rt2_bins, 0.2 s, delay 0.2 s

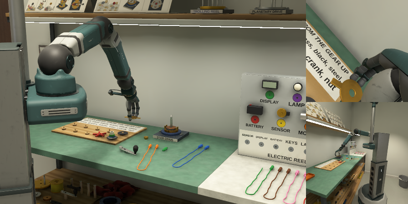R 445 572 920, 0 2 -100, 59 81 2, 42, tips 15 17 125, 24 74 126, 6 74 125. Base. Camera 19 -1325 1462, 26 94 -23, 96 -27 0

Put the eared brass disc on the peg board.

0 98 141 115 130 129 136 183 128 128 128 128 128 128 128 128 128 128 128 128
